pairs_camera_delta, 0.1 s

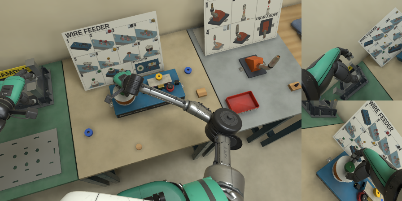R -124 -47 981, 3 40 92, -57 -74 34, 42, tips 15 18 124, 24 75 125, 7 75 125, -10 40 66, -21 39 60. L -409 -38 760, 0 4 100, 7 100 -4, 64, tips 15 -7 125, 24 -86 126, 7 -87 126, -10 -40 66, -21 -39 60. Camera 986, -3 -41 -91

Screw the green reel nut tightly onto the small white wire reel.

R: position x=+0 y=+0 z=+0 grip=-3 thumb thumb_x=+0 thumb_y=+3 thumb_z=+0 index index_x=+0 index_y=-3 index_z=+0 middle middle_x=+0 middle_y=-3 middle_z=+0 ring ring_x=+0 ring_y=+0 ring_z=+0 little little_x=+0 little_y=+0 little_z=+0 | L: position x=+0 y=+0 z=+0 grip=+1 index index_x=+0 index_y=-1 index_z=+0 middle middle_x=+0 middle_y=+0 middle_z=+0 little little_x=+0 little_y=+0 little_z=+0
